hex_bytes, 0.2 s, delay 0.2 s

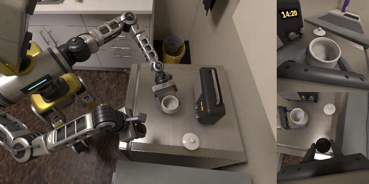R -29 591 183, 45 88 11, 25 -1 -97, 48. L 118 700 331, 27 42 -86, -96 4 -28, 88. Camera 748, -5 86 51, 100 6 0

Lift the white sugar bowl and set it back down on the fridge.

8C67048167DB97875FA848A48407AE83582098E48A
